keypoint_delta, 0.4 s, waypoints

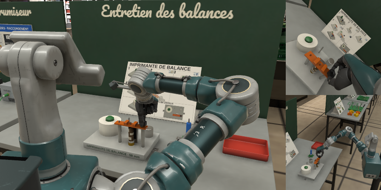R -2 427 907, 0 100 0, 18 0 98, 13, tips 16 28 124, 15 66 125, 7 44 68, -10 40 60, -21 40 54. Base. Camera 572, 0 33 94, 100 0 0

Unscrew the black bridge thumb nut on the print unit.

R502499499511501517482501489t500513496i502486496m500501496r500501496l500501497 B500500500
